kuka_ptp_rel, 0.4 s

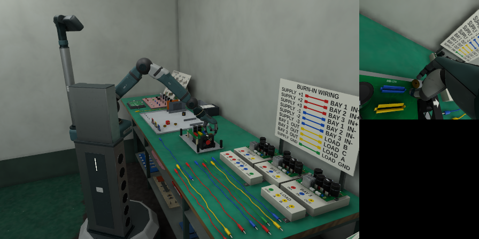R joints 77 37 99 7 6, 221 -605 881, 6 0 -100, 15 -99 1, 18, tips 16 24 124, 15 71 125, 6 43 74. Torso joints 581. Base. Camera -1328 -916 1527, 90 30 -33, 31 -95 -3

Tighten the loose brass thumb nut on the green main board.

PTP_REL {A1 -1.49, A2 -0.28, A3 0.85, A4 -2.22, A5 -23.21}
GRIP(18.7)
